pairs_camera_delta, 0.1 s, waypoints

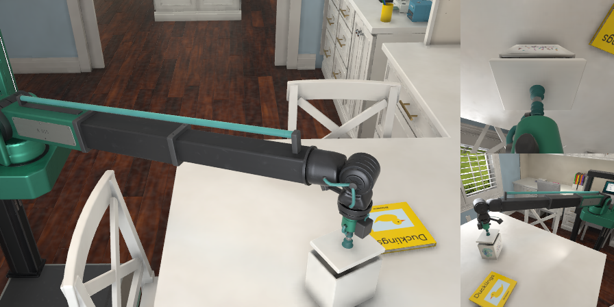R 257 200 1044, 1 83 56, 75 -38 55, 0. Camera 911, -2 -83 -56

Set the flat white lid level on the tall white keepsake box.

position x=-1 y=+13 z=+7 rotation rx=+1.1 ry=-0.9 rz=+1.4
